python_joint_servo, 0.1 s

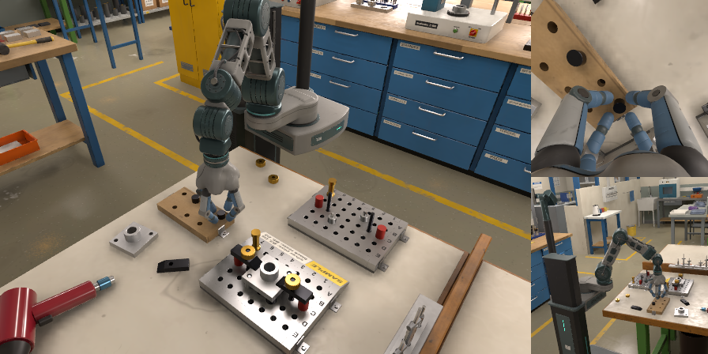R joints 90 -28 22 112 0 46 -75, 231 -485 43, -1 0 -100, 97 23 -1, 35, tips 0 -27 158, 27 0 157, 0 27 157, -27 0 157. Torso joints 582. Base. Camera 838 -917 703, -57 56 -60, 70 72 0
arm.servo_j([1.566, -0.491, 0.376, 1.958, 0.009, 0.809, -1.311])
arm.gripper.move(0.035)
arm.move_thumb(0.000, -0.027, 0.158)
arm.move_index(0.027, 0.000, 0.157)
arm.move_middle(0.000, 0.027, 0.157)
arm.move_ring(-0.027, 0.000, 0.157)
torso.move(0.582)
base.move(0.000, 0.000, 0.000)

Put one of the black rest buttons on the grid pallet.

arm.servo_j([1.566, -0.492, 0.374, 1.958, 0.009, 0.809, -1.311])
arm.gripper.move(0.029)
arm.move_thumb(0.000, -0.021, 0.158)
arm.move_index(0.021, 0.000, 0.157)
arm.move_middle(0.000, 0.022, 0.157)
arm.move_ring(-0.021, 0.000, 0.157)
